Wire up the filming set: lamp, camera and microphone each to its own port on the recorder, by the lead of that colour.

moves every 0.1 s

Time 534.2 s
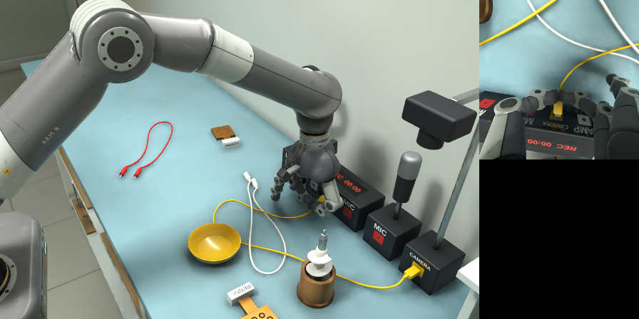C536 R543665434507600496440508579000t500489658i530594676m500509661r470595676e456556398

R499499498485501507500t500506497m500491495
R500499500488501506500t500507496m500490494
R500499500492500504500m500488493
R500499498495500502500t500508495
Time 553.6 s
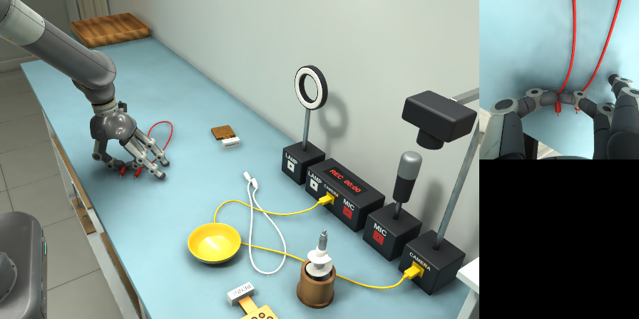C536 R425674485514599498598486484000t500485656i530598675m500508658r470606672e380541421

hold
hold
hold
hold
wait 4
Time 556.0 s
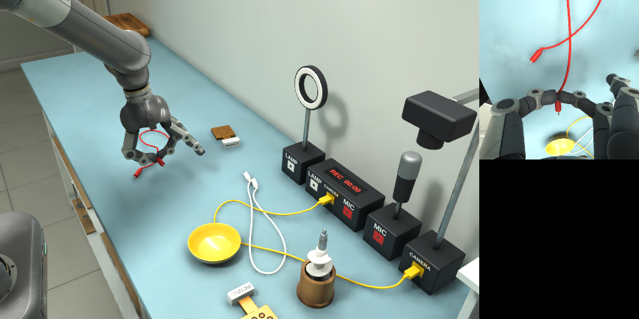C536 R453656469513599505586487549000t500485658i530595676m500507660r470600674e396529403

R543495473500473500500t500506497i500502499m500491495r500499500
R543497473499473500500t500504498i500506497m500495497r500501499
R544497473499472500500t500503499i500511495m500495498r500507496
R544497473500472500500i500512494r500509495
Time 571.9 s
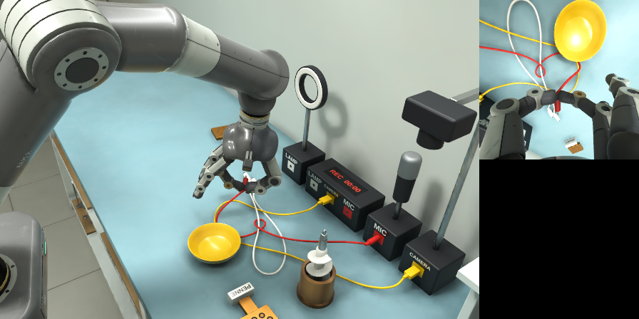C536 R505652433489599504403488520000t500485658i530594677m500507660r470595676e453543364

R541500478499527501500
R543503479499526501500
R545507481499525501500
R547510482499524501500e523523499
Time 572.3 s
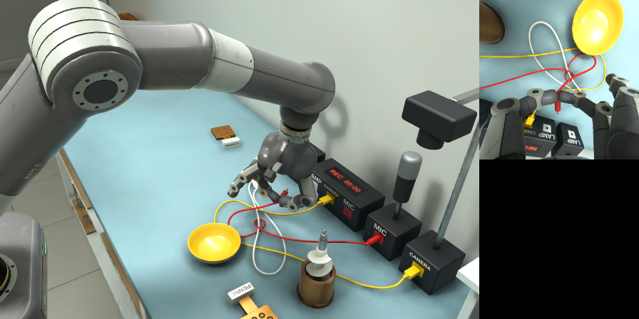C536 R524654424489599507419487557000t500485658i530594676m500508661r470595676e459549363

R545513485499522501500
R540515488499520501500
R532516494499516501500
R525516499500511500500
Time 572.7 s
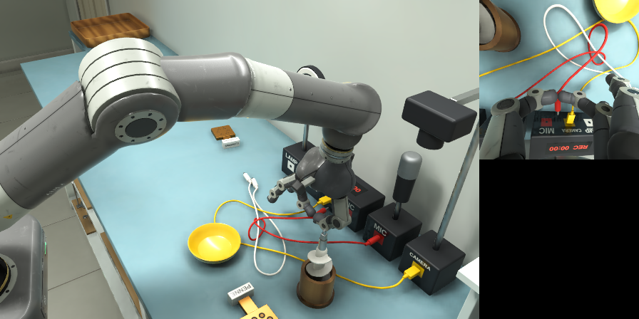C536 R542660419488599509440485579000t500485658i530594676m500508661r470595676e469560364

R518514501500507499500
R512510502500504498500
R508507503500502499500t500507496m500487493
R504504502t500505497m500491495r500499500
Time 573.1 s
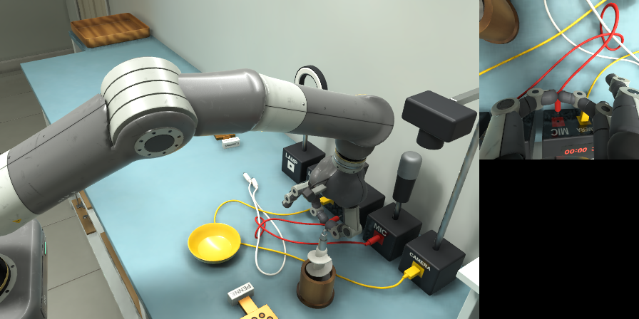C536 R548665419489599510447486583000t500485658i530594676m500508661r470595676e473566366

R502501501500500499500t500504498m500492496
hold
Rr500501500
hold
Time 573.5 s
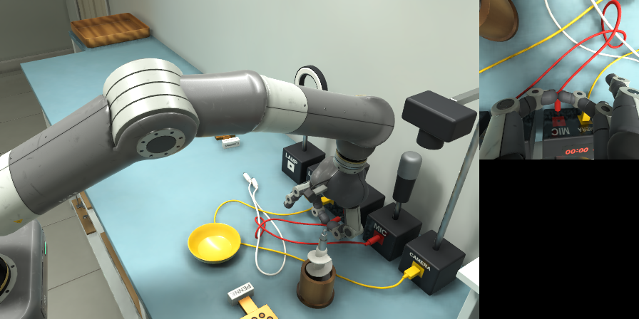C536 R548665420490599510446486583000t500485658i530594676m500508661r470594676e473566367

R500500501
hold
hold
hold
R501499500
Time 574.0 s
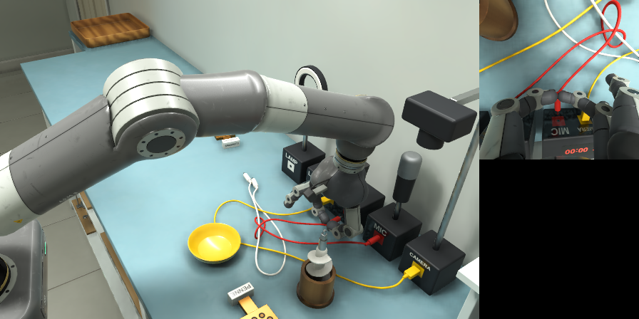C536 R548665420490599510446486583000t500485658i530594676m500508661r470595676e473566367

R502499501501501500500
R502498503
R502498503
R503498503501500499500
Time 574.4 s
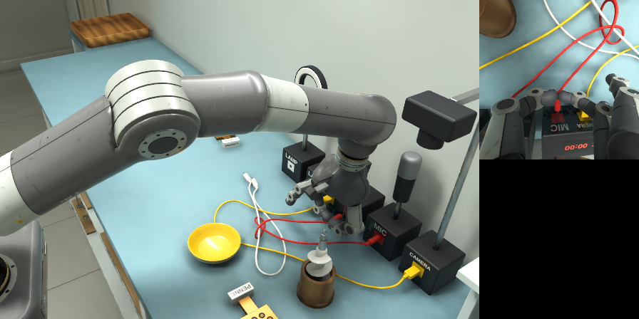C536 R549664421490599511447485584000t500485658i530594676m500508661r470595676e474567367

R503498503
R502498502500501499500
R502501502
R502502501
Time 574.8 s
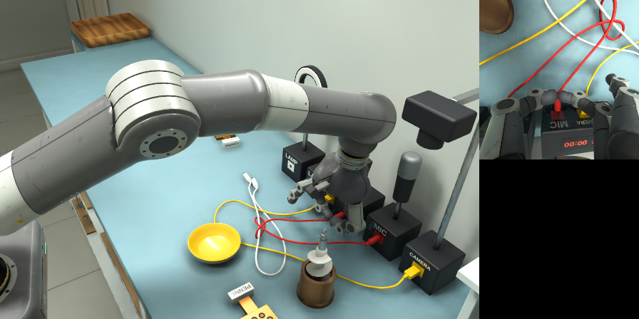C536 R550664422492599512448486584000t500485658i530594676m500508661r470595676e474567368

R502502501
R502502502
hold
R502501501
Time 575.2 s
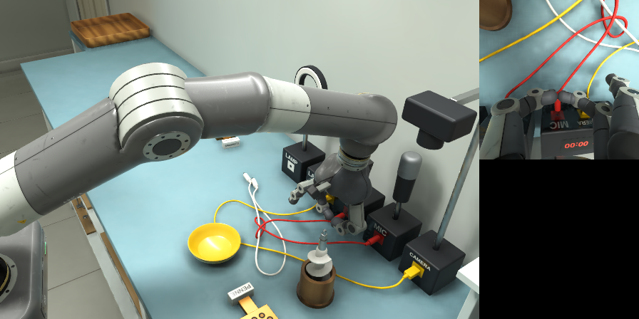C536 R551665423492599512448486584000t500485658i530594676m500508661r470595676e474568368

hold
R501500501i500501499m500493496r500501500
R502500501t500504498i500505498r500504498
Ri500507497r500506497
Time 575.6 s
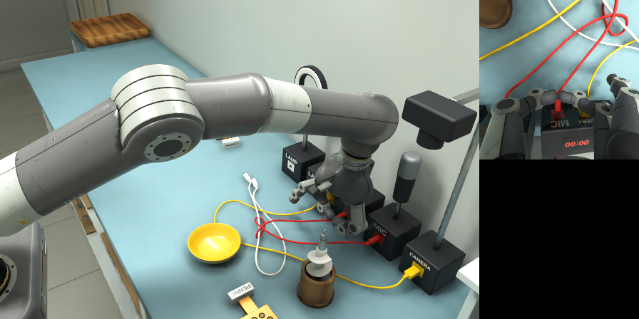C536 R552665423492599512448486584000t500485658i530597675m500508661r470597675e475569369

Ri500507497r500507496
Ri500506497r500507496
Ri500506496r500506496
Ri500506496r500506497
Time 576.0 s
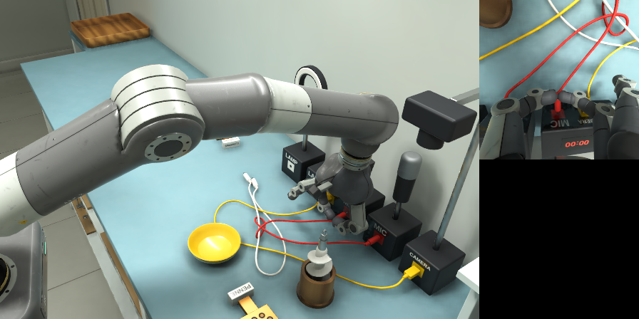C536 R552665423492599512448486584000t500485658i530605671m500508661r470605671e475569369

R500499501501499500500i500507495r500507496
R500498503501498499500i500508495r500507496
R501498504501496498500i500507496r500506496
R502498504502494498500i500505497r500505497
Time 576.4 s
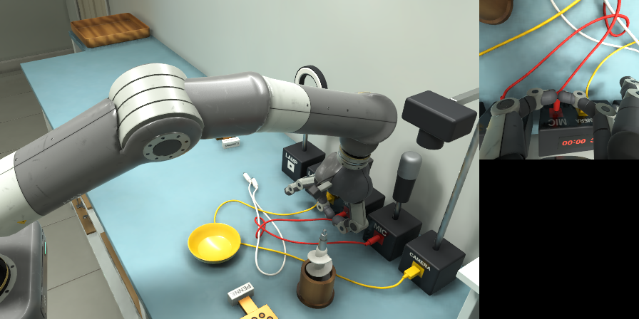C536 R552665424493599513444486582000t500484659i530614665m500508661r470613666e475568368

R504499504502494497500t500505497m500492495
R504500504502494497500t500506497i500499500m500491495r500500499
R504499505502495498500t500506496r500501499
R505499505t500507496i500499501m500490494r500500499
